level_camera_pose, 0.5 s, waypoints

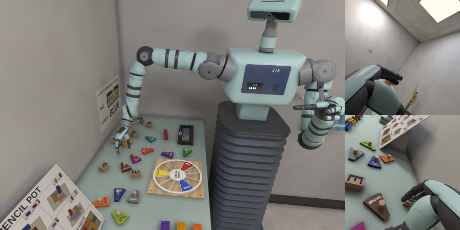R -229 630 895, 16 98 -13, -64 0 -77, 38, tips 13 5 104, 13 74 106, 6 36 62. L 386 230 531, -98 -4 -22, -22 24 94, 81, tips 13 10 103, 18 -89 104, 3 -89 105. Base. Camera 710, 1 43 90, 100 -3 0
R443657474516598487436500423038t500500500i500500500m500500500 L596558383402496478478524594081t500500500i500500500m500500500 B500500500

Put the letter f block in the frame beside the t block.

R419660458505600498458501409038
